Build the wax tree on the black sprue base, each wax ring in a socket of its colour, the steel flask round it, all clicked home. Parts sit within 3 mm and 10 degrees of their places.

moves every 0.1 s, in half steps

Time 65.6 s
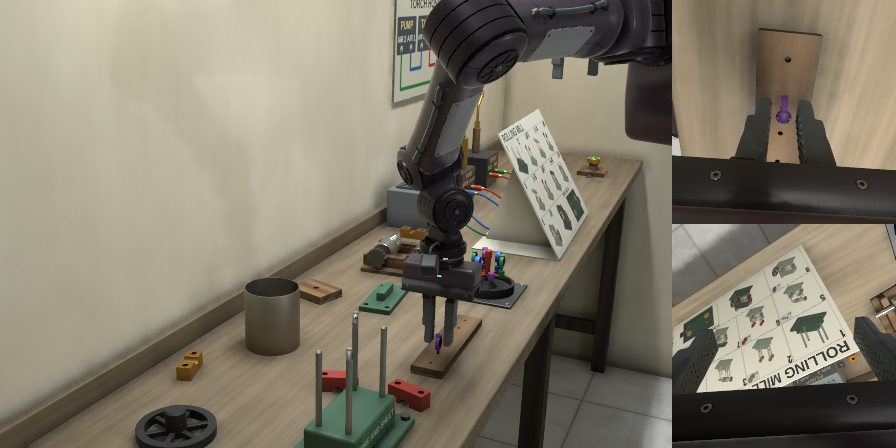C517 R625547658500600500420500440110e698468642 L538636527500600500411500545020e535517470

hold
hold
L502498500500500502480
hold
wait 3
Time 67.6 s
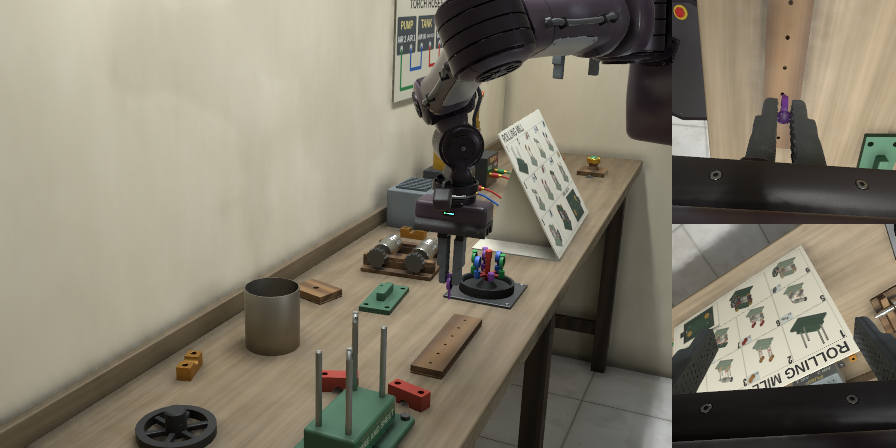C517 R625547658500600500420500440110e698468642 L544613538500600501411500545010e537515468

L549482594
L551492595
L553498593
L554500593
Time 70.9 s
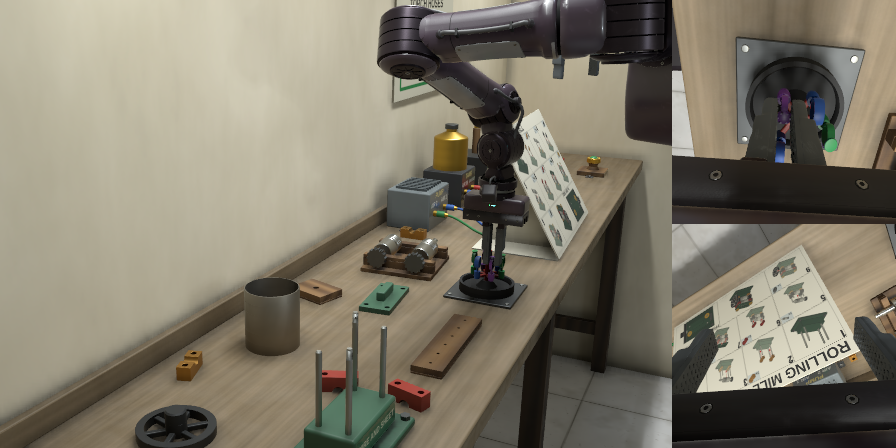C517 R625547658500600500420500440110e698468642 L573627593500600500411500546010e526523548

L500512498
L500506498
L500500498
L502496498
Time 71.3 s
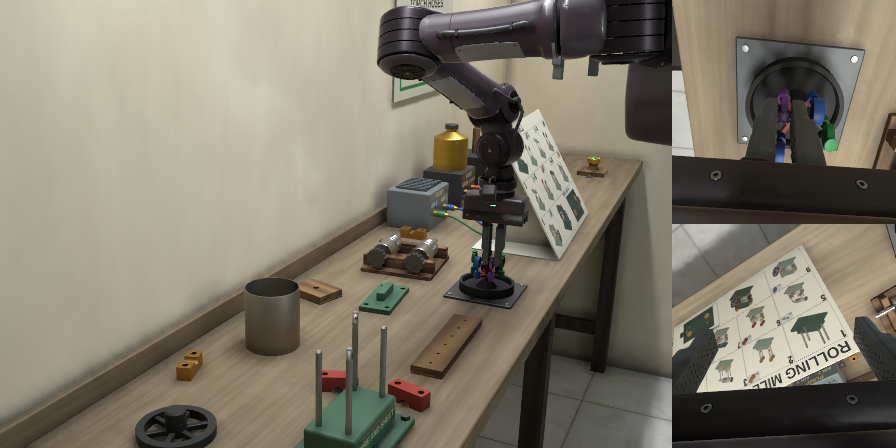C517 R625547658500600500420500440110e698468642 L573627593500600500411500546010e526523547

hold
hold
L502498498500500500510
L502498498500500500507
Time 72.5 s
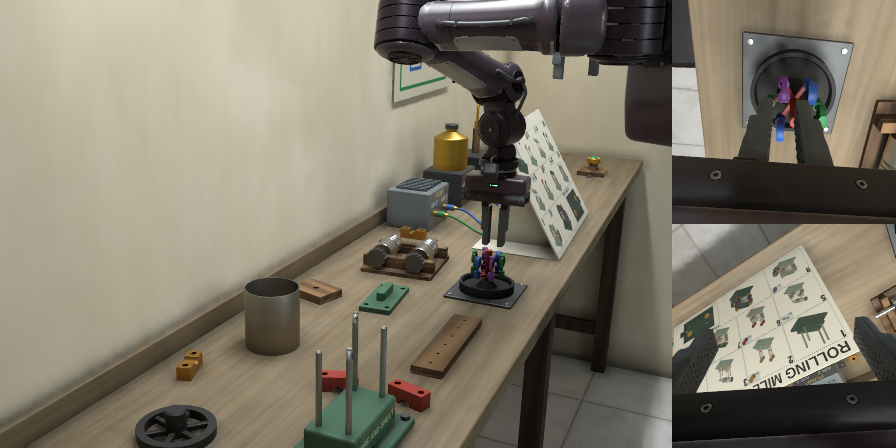C517 R625547658500600500420500440110e698468642 L573618593500600500411500546017e525518546

hold
L500498498
L499498496500500500540
L489498492500500500540
L476496485500500500540
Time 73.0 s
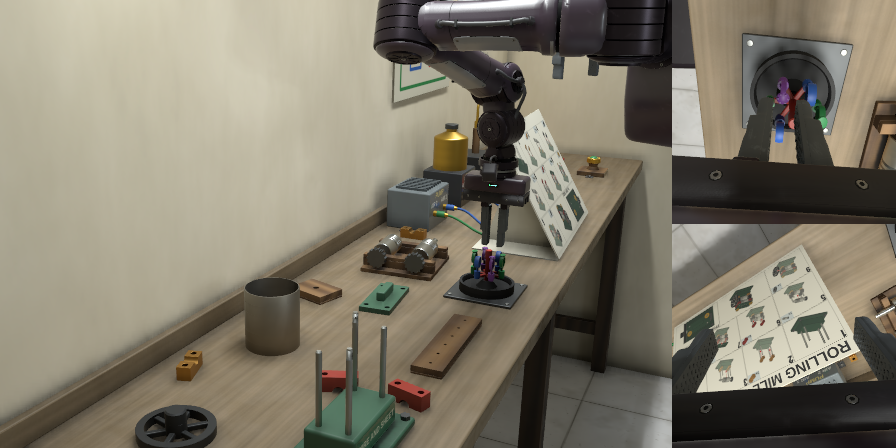C517 R625547658500600500420500440110e698468642 L572617593500600500411500546017e525518545

L451492473500500500540
L430490462500500500540
L416488454500502500540
L412486451500502500540e485482411
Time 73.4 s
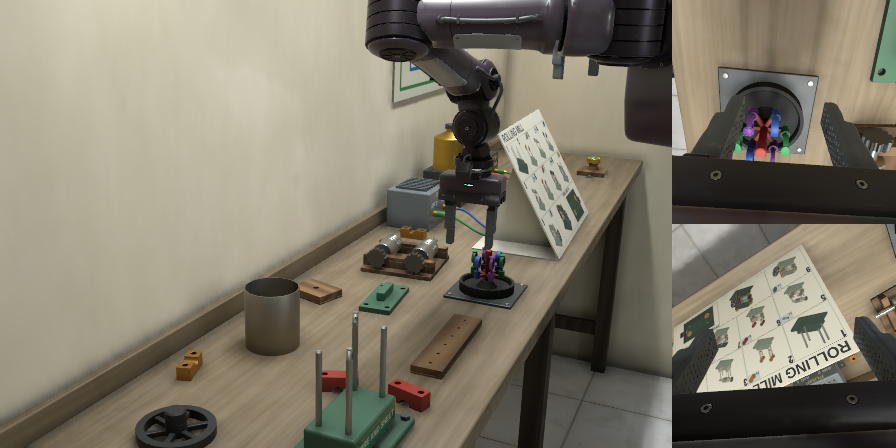C517 R625547658500600500420500440110e698468642 L558615586500600500412500547068e520515530

L408486451500500500540e491480410
L410486453500500500527
L410486453500502502500
L410486453
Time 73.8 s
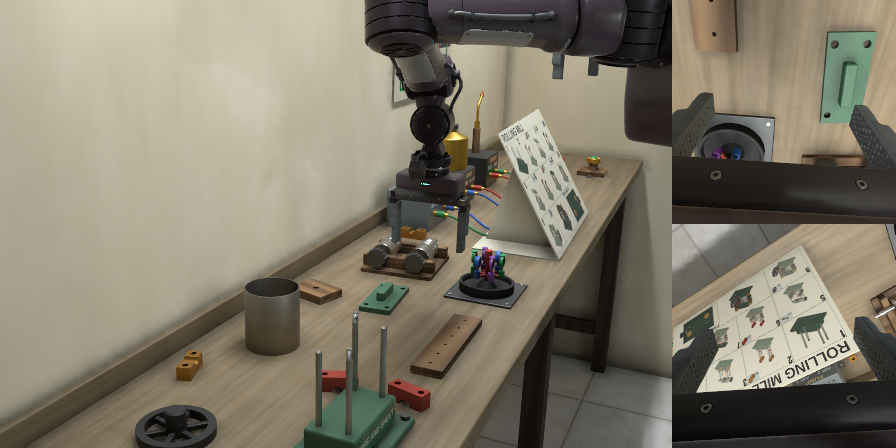C517 R625547658500600500420500440110e698468642 L537612575500600500412500548110e519512510

L410488453
L410486453
L410486453500502500500e511494454
L410486453e509496468
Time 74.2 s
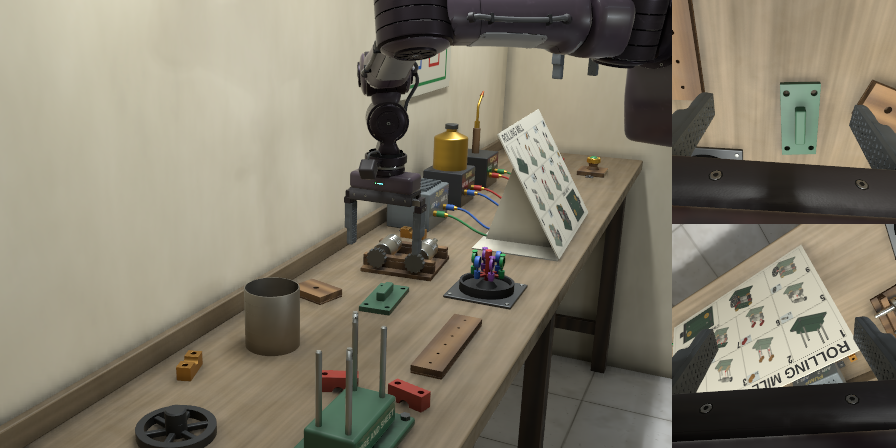C517 R625547658500600500420500440110e698468642 L519610566500600500412500548110e522512497

L410486455e508496472
L412486453
L410486453
L410486455500502502500
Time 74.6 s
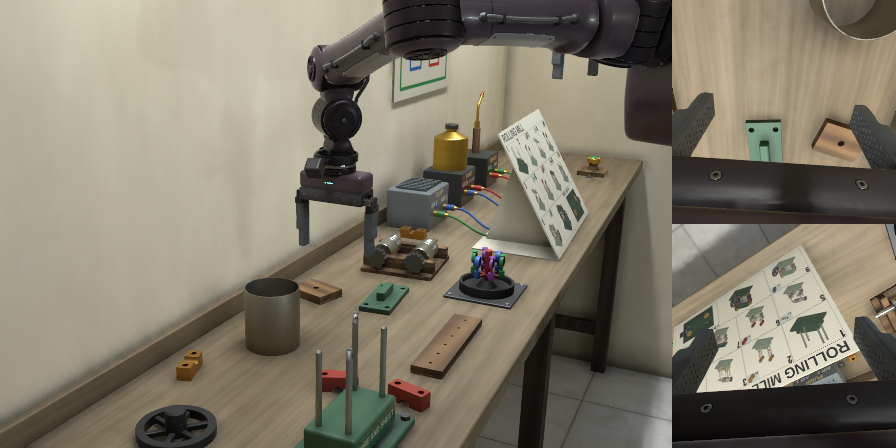C517 R625547658500600500420500440110e698468642 L496607555500600501413500548110e524512491

L412492453
L414498454
L428512462
L445524472
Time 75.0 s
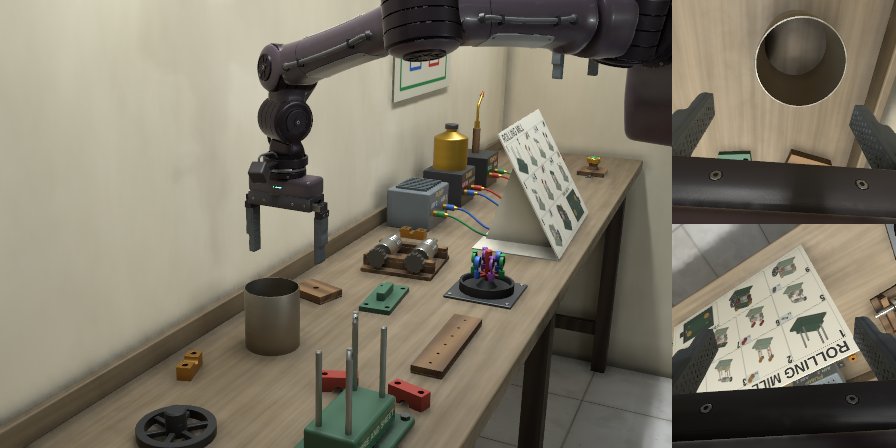C517 R625547658500600500420500440110e698468642 L479607546500600501413500549110e523512492

L469526482
L491522491
hold
L504502499
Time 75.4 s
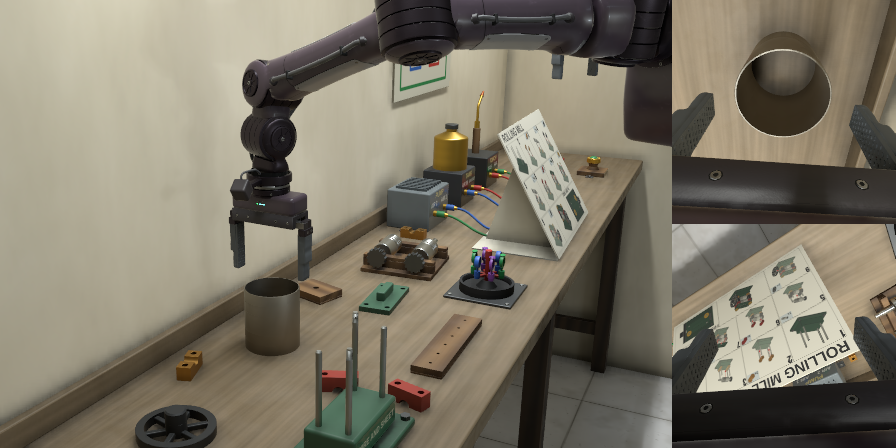C517 R625547658500600500420500440110e698468642 L473613543500600500413500549110e522514495

L502498502500502500500
hold
hold
hold
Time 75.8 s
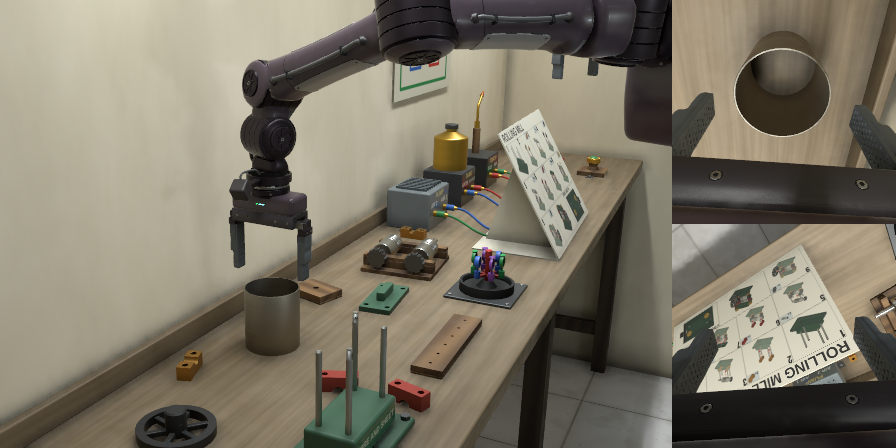C517 R625547658500600500420500440110e698468642 L473613543500600500413500550110e522514495

hold
L506496499
L506494501
hold
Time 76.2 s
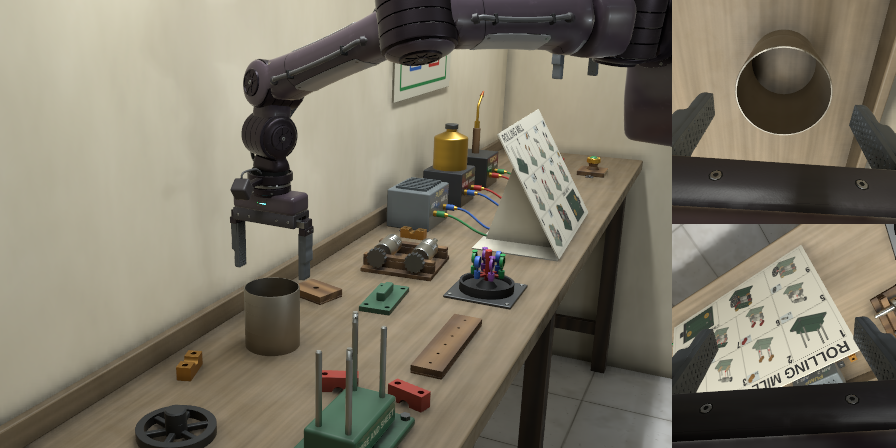C517 R625547658500600500420500440110e698468642 L473613543500600500413500550110e522514495

hold
hold
L504516497
L504536497e497502521
L504558497
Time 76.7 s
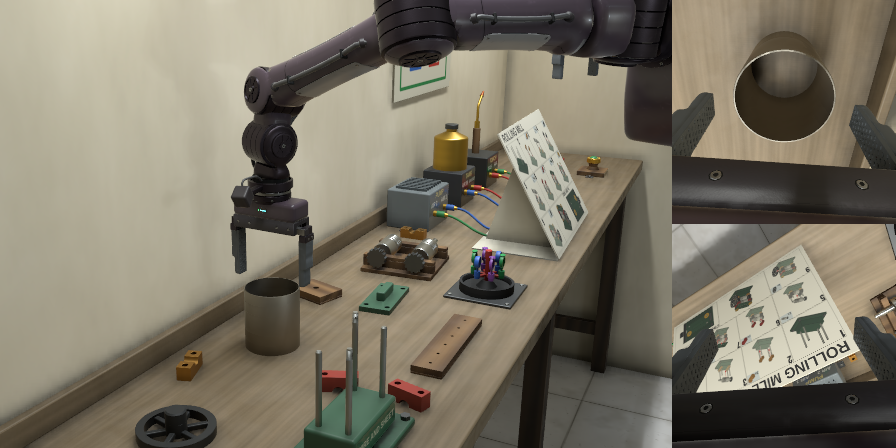C517 R625547658500600500420500440110e698468642 L473617543500600500413500550110e522514496

L502574500
L504584499
L504578499
L504558499
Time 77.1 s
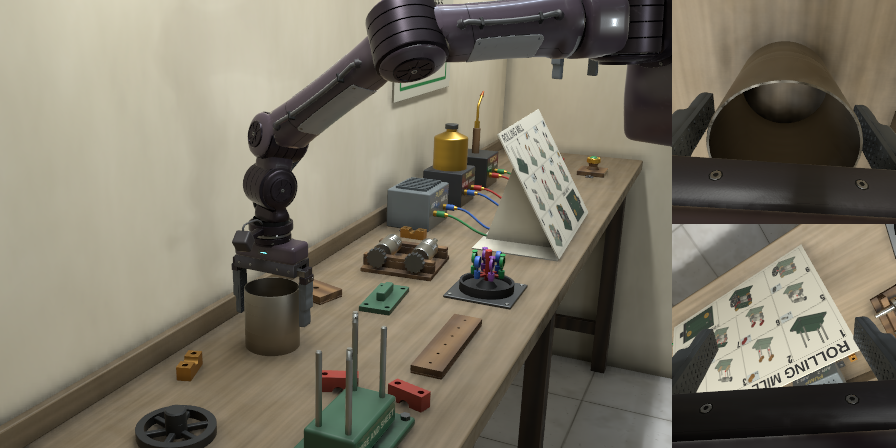C517 R625547658500600500420500440110e698468642 L473634543501600500413500550110e520520504

L502534500
L502514500
hold
hold
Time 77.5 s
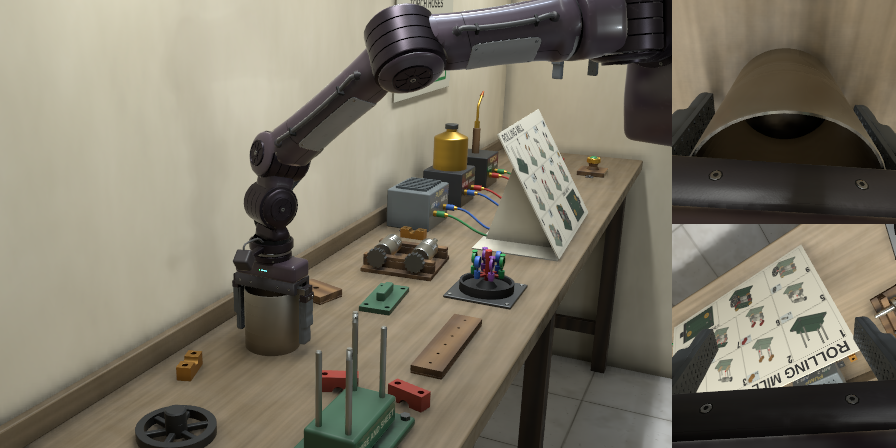C517 R625547658500600500420500440110e698468642 L473639543500600500413500550110e520523506

hold
hold
L502498500500498500460
L502498500500498500460
L504498499500500500460
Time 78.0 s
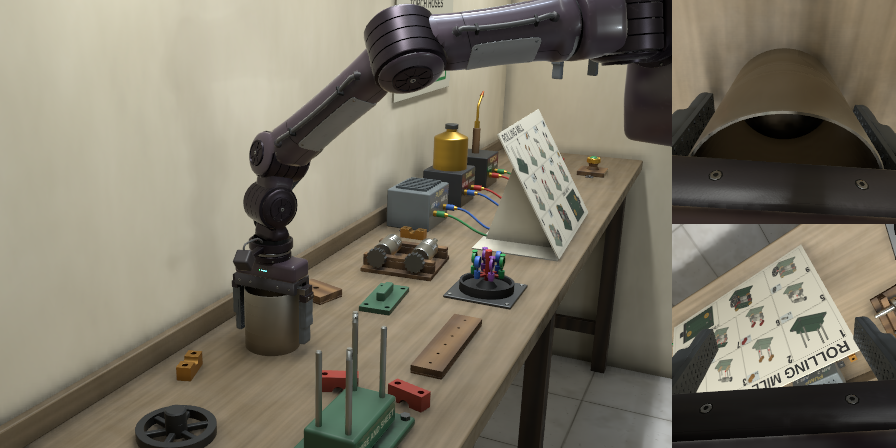C517 R625547658500600500420500440110e698468642 L473639543500600500413500549110e520523506

L504496499
hold
L502496500500500502460
L504498499500500502460
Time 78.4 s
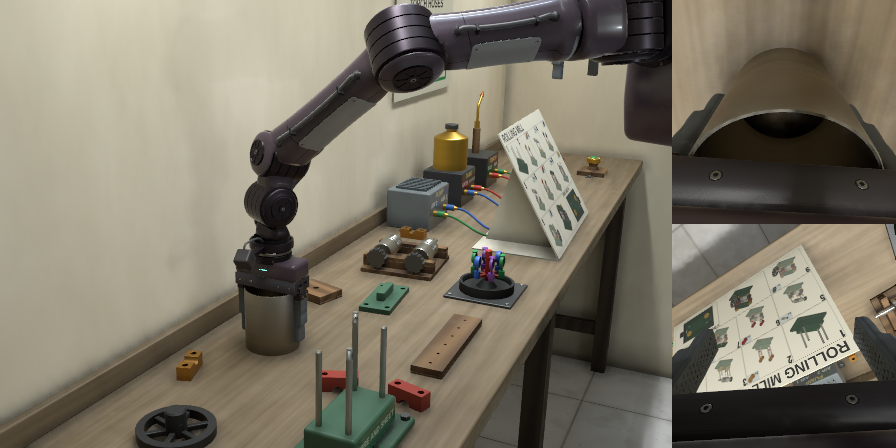C517 R625547658500600500420500440110e698468642 L473639543500600500413500550089e520523506

L504498499500500500490
L502496500500500500490
L502484500500500500490
L504464499
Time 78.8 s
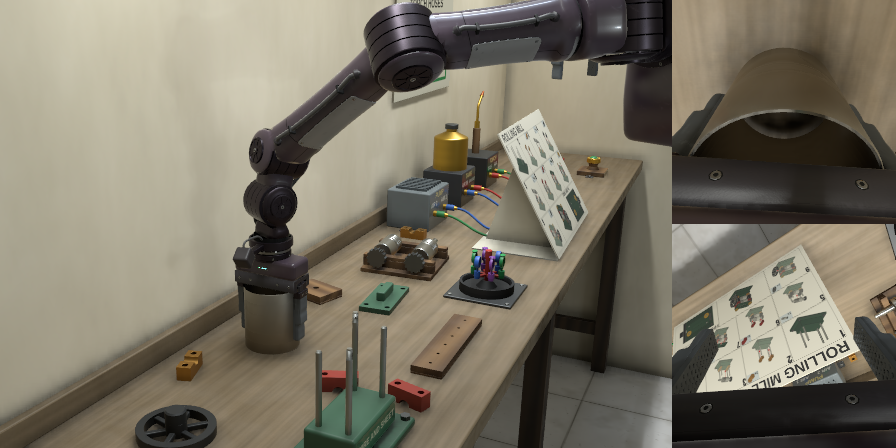C517 R625547658500600500420500440110e698468642 L473638543500600500413500550089e520522505

L506434501
L513408504
L531402516
L549410527
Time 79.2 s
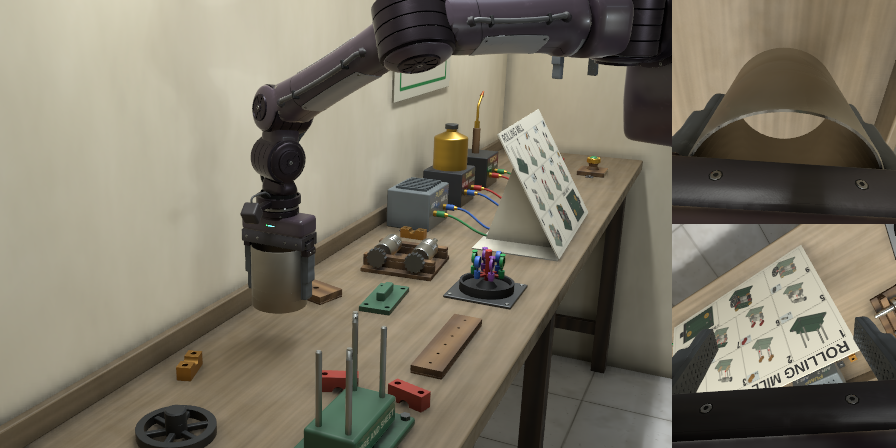C517 R625547658500600500420500440110e698468642 L476622544500600501413500549089e522516497

L570436538
L586462548
L595482552
L597492554
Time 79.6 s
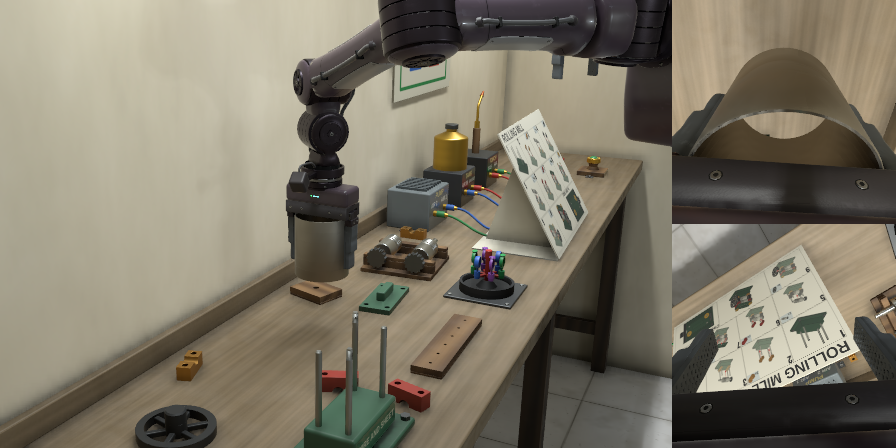C517 R625547658500600500420500440110e698468642 L493613554500600500413500549089e523514493

L597498556
L597496554500500500500
L599496554e486496545
Re494496501 L599496554e486490557
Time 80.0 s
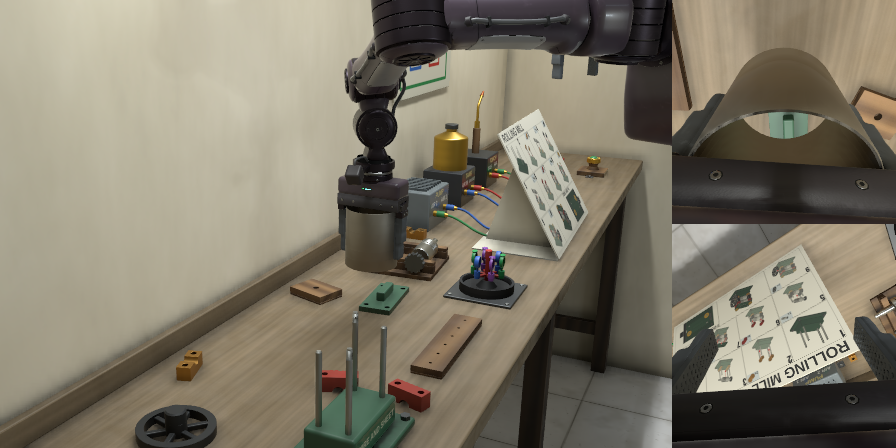C517 R625547658500600500420500440110e698468642 L517613568500600500413500549089e521514499

L597496554e489492562
L595496552e490502566
L597496552e495504576
L597496554e499502585
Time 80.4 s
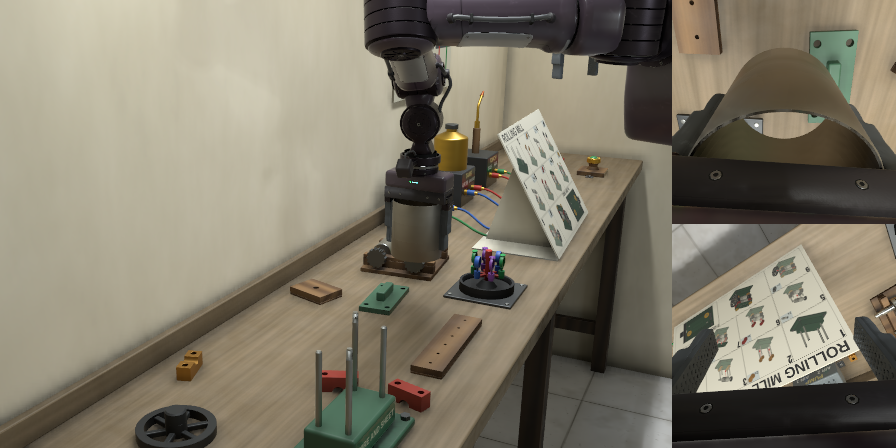C517 R625547658500600500420500440110e698468642 L538613580500600500413500549089e519514513

L597496554e502504591
L597496554e508506594
L597498554e517508599
L595498550e523508596
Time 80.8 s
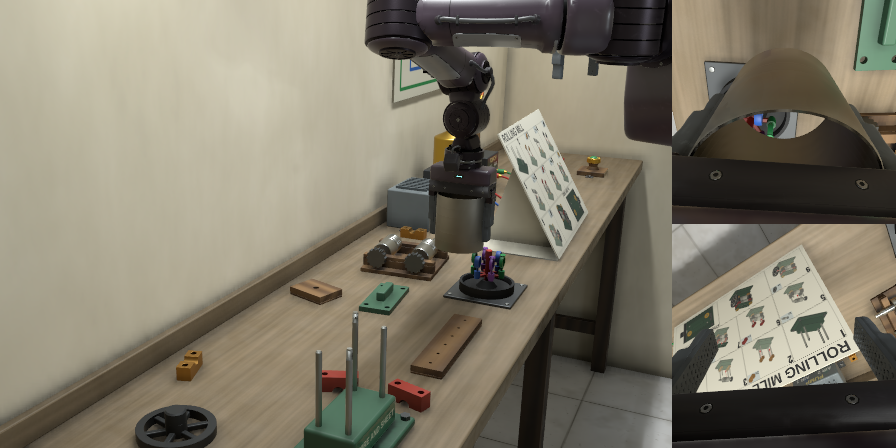C517 R625547658500600500420500440110e698468642 L556613591500600500413500549089e521515533

L584500546
L570506538
L548510525
L526510512
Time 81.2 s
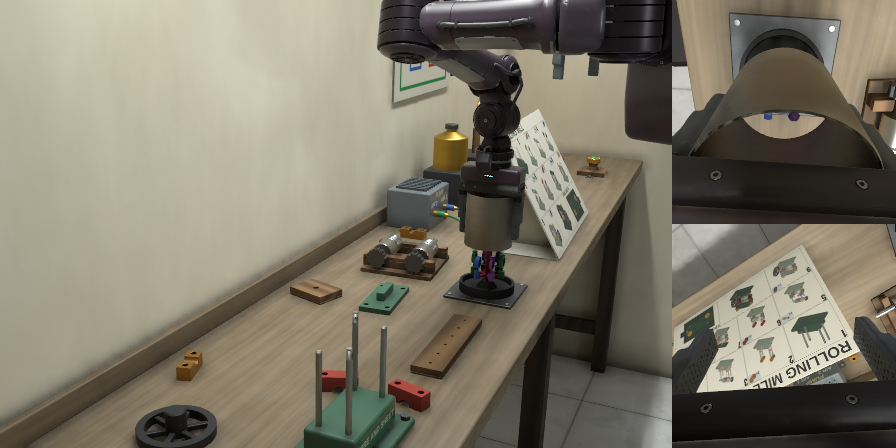C517 R625547658500600500420500440110e698468642 L572615600500600500413500550089e526518549

L509504503
L502498498
hold
hold
hold
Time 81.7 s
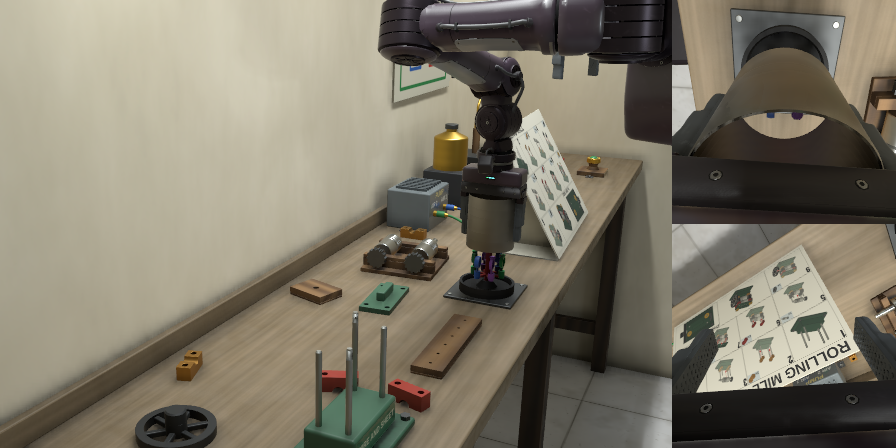C517 R625547658500600500420500440110e698468642 L573616600500600500413500549089e527519550

hold
L499498496
L497498496
L497498496
hold
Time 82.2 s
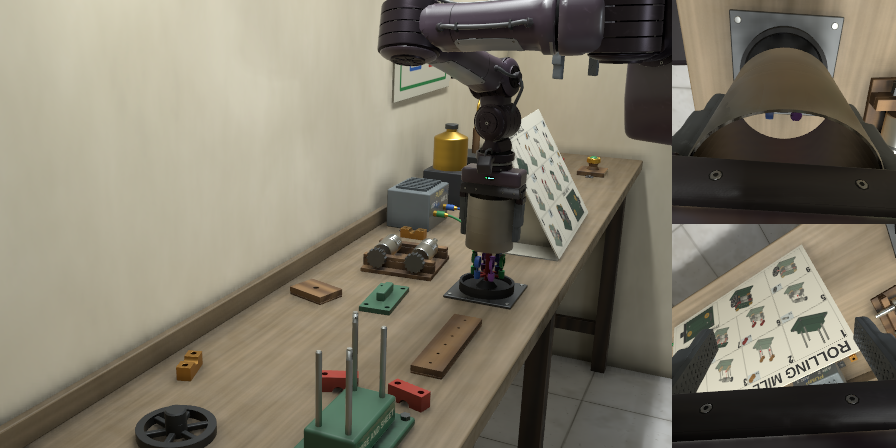C517 R625547658500600500420500440110e698468642 L572616600500600500413500549089e527519550

hold
hold
L502514498
L502534500
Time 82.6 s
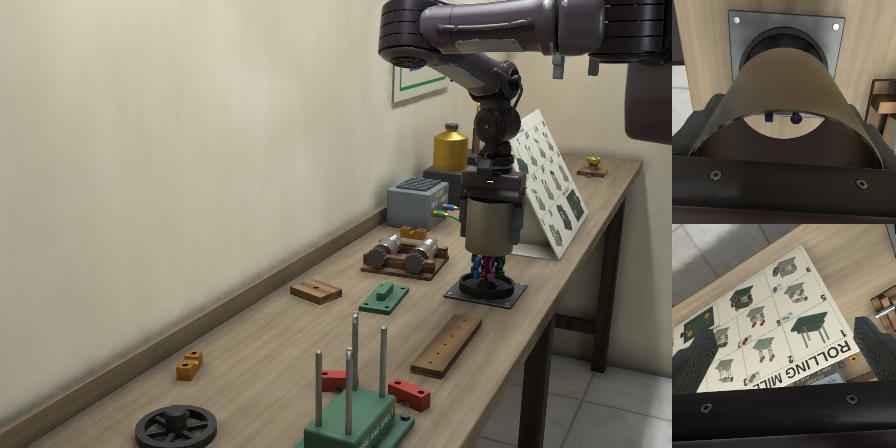C517 R625547658500600500420500440110e698468642 L573619600500600500413500549089e527520550

L502556498
L500568498
L500558498e510528511
L502536498e507516509
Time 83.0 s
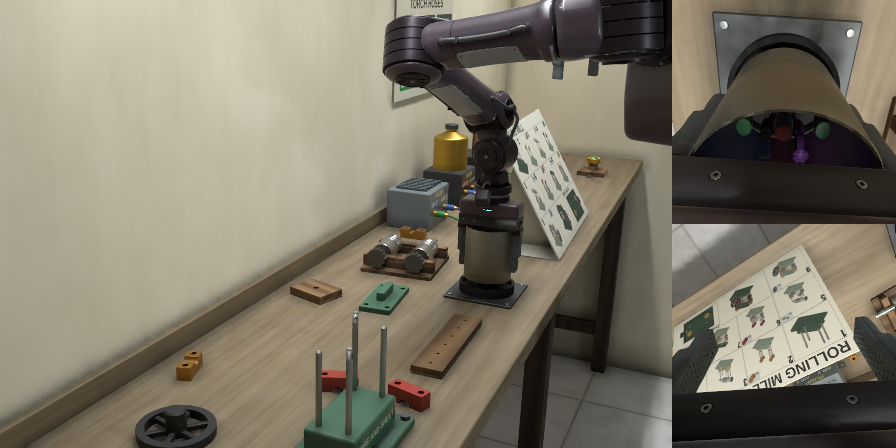C517 R625547658500600500420500440110e698468642 L572632600500600500413500550089e529527552

L502520498e505510505
L501514496
L500512498
L500512498
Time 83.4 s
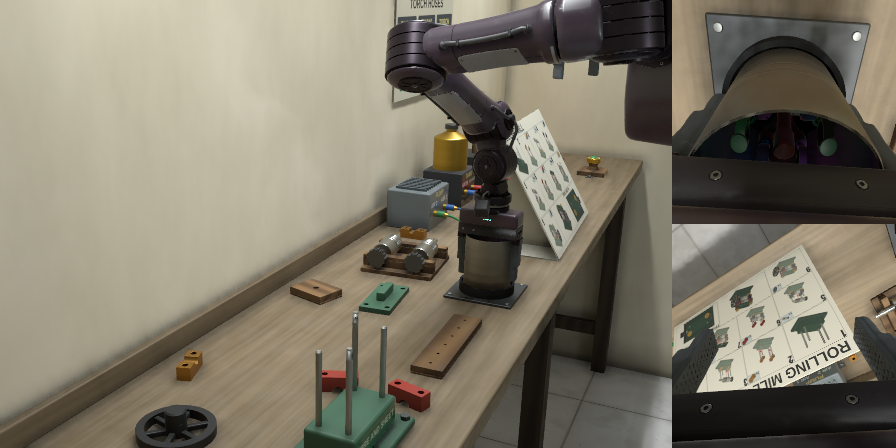C517 R625547658500600500420500440110e698468642 L573635600500600500413500549089e530529553

L500512498
L499518496
L499526496
L499528496
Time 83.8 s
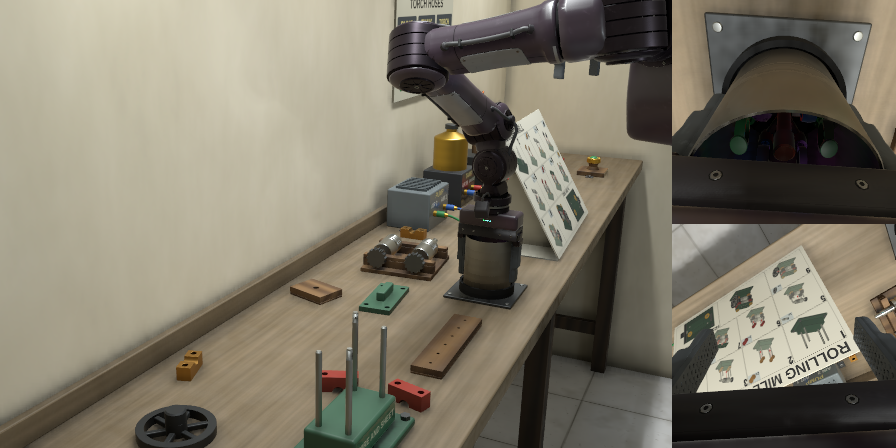C517 R626547658500600500420500440110e698468642 L573636600500600500413500549089e530529552

L499520496
L499510496
L499500496
L499494496
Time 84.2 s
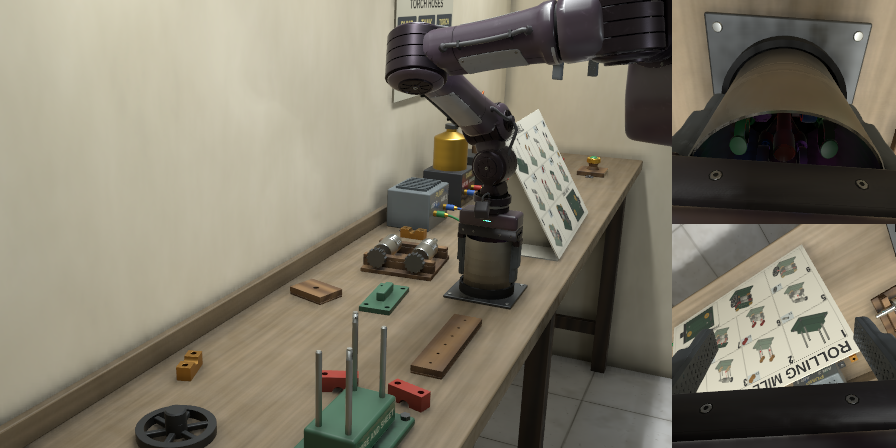C517 R625547658500600500420500440110e698468642 L573636600500600500413500549089e530529552

L499492496
hold
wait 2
L500496498500502502521
hold
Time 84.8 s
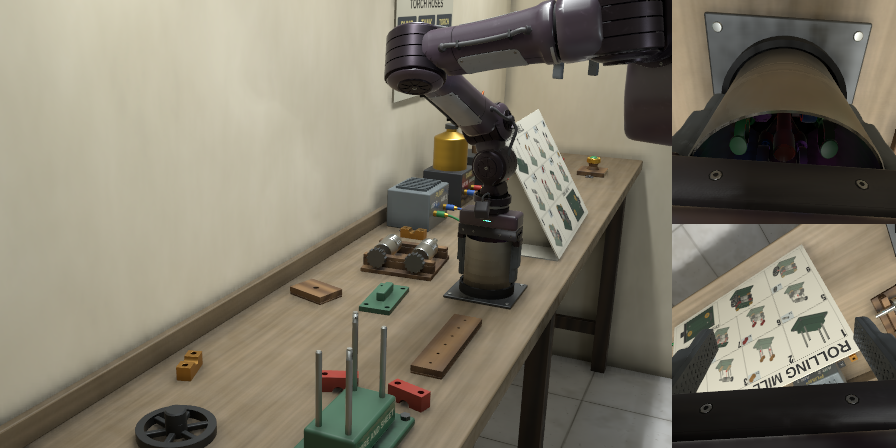C517 R625547658500600500420500440110e698468641 L573636600500600500413500549089e529529552

hold
L500494498
L500484498
L502470498500500500500
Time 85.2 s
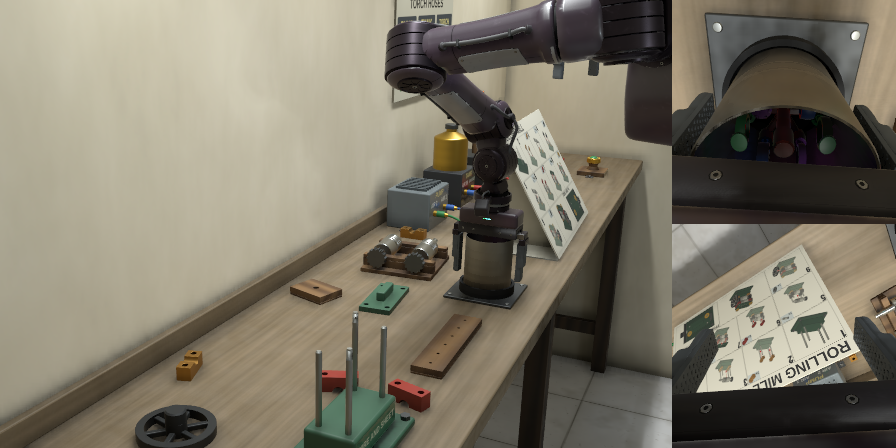C517 R625547658500600500420500440110e698468642 L572634600500600501413499550110e529529552

L502446498
L499422496e491458495
L499404496e493446497
L501400496e493434497
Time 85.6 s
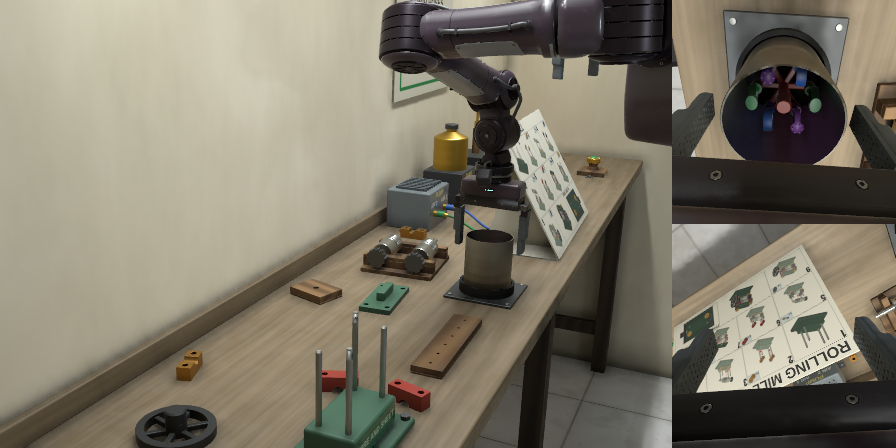C517 R625547658500600500420500440110e698468642 L572618600500600501413499550110e527520550

L502410498e500430500
L500426498e504436501
L500448498e506448501
L502468498e504466499
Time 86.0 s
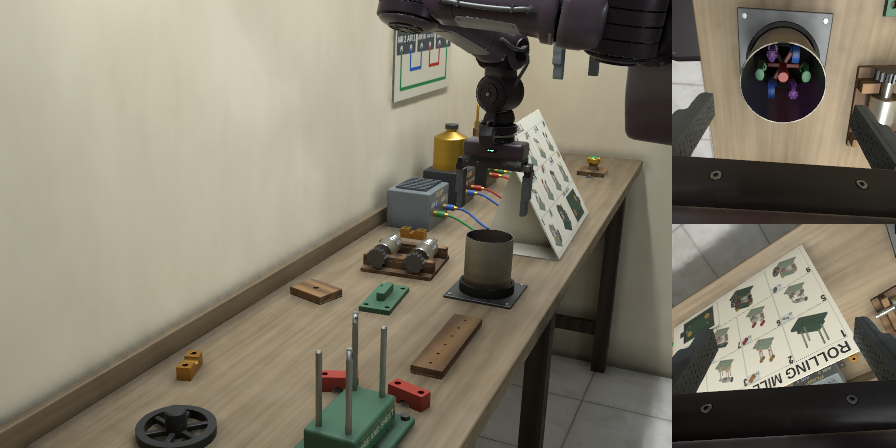C517 R625547658500600500420500440110e698468642 L572603600500600501413499550110e527506549

L502484498
hold
hold
hold
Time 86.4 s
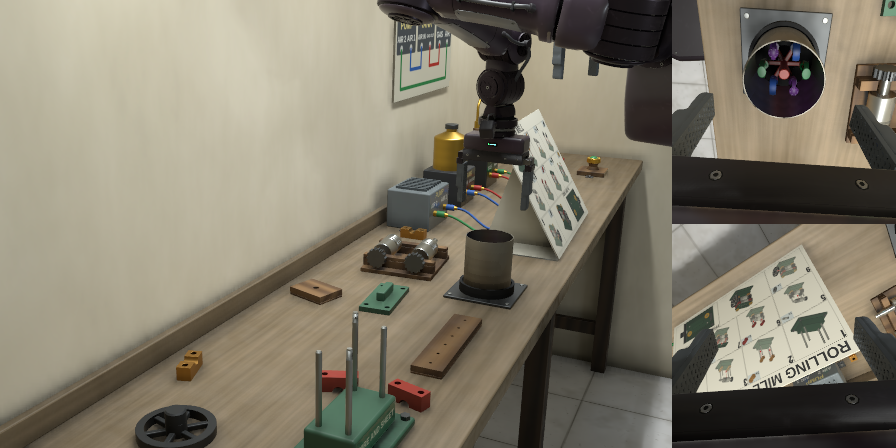C517 R625547658500600500420500440110e698468641 L573600600500600500413500550110e527504549

hold
hold
hold
hold
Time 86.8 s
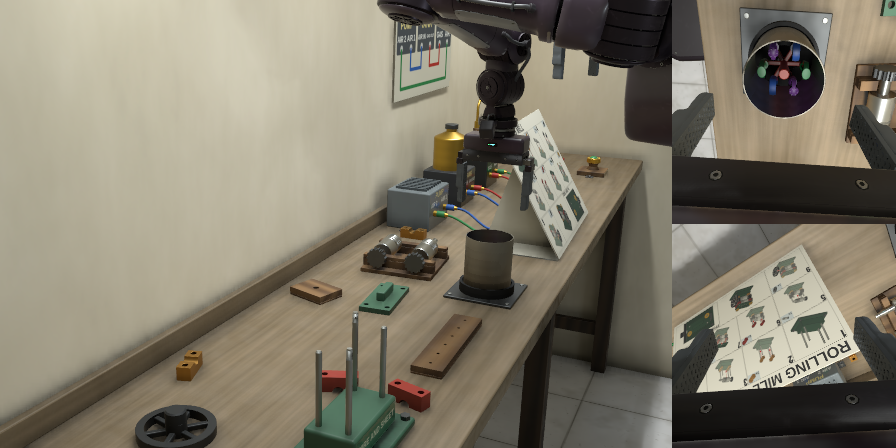C517 R625547658500600500420500440110e698468641 L573600600500600500413500550110e527504549

hold
hold
hold
hold
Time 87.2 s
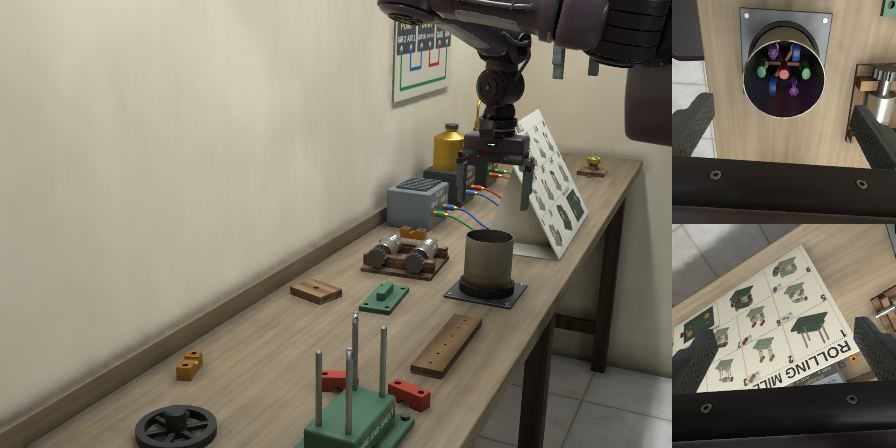C517 R625547658500600500420500440110e698468641 L573600600500600500413500550110e527504549

done
